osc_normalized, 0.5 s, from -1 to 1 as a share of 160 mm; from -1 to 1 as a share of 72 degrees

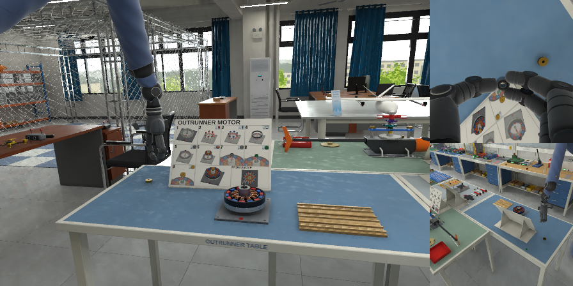R 330 -830 128, 0 0 -100, 100 7 0, 10, tips 0 -18 158, 15 15 160, -15 15 160. Base. Camera -763 -633 441, 90 -36 -23, -38 -92 -4

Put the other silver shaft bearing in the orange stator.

[-0.690, -0.377, 0.001, 0.005, -0.001, 0.243, 0.89, 0.000, 0.001, 0.008, 0.000, 0.000, 0.000, 0.000, -0.002, -0.009, 0.000, 0.000, 0.000]
